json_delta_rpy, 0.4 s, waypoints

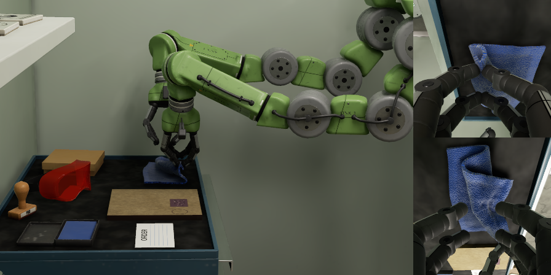R 650 -83 86, -3 35 -94, -100 -9 -1, 30, tips 18 -23 146, 18 23 146, -18 23 146, -18 -23 146. L 602 19 66, 3 -34 -94, 100 9 0, 1, tips 18 7 147, 18 -10 148, -18 -5 147, -18 5 147. Camera 483 1643 518, 3 -97 -24, -100 -4 2

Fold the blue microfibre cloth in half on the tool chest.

{"right": {"position": {"x": -23.3, "y": 0.4, "z": -4.1}, "rotation": {"roll": -0.3, "pitch": 0.6, "yaw": -7.9}, "thumb": {"thumb_x": 0.0, "thumb_y": -0.9, "thumb_z": 0.1}, "index": {"index_x": 0.0, "index_y": 0.5, "index_z": 0.5}, "middle": {"middle_x": 0.0, "middle_y": -0.2, "middle_z": 0.1}, "ring": {"ring_x": 0.0, "ring_y": -0.1, "ring_z": 0.1}}, "left": {"position": {"x": 0.2, "y": 0.2, "z": -0.1}, "thumb": {"thumb_x": 0.1, "thumb_y": -27.0, "thumb_z": -16.1}, "index": {"index_x": 0.0, "index_y": 39.9, "index_z": -26.0}, "middle": {"middle_x": 0.0, "middle_y": 36.0, "middle_z": -26.0}, "ring": {"ring_x": 0.0, "ring_y": -35.9, "ring_z": -25.9}}}
